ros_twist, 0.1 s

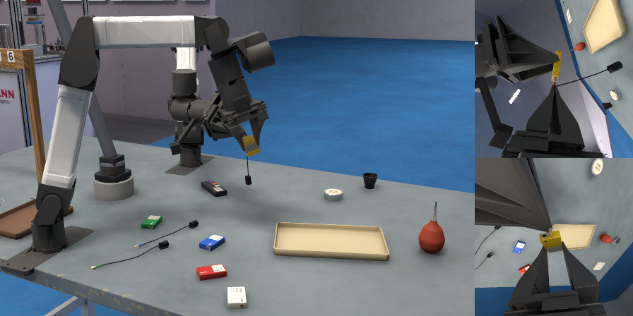R 390 -46 187, 31 14 -94, 76 56 33, 29. L 351 -9 197, 99 -12 -2, 5 55 -83, 2. Camera 794 -1046 479, -38 88 -29, 92 40 0

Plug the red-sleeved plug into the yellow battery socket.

right_twist: {linear: {x: 0.000, y: 0.000, z: 0.000}, angular: {x: 0.00, y: 0.00, z: 0.00}}
right_gripper: {position: 0.019}
left_twist: {linear: {x: 0.000, y: 0.000, z: 0.000}, angular: {x: 0.00, y: 0.00, z: 0.00}}
left_gripper: {position: 0.000}
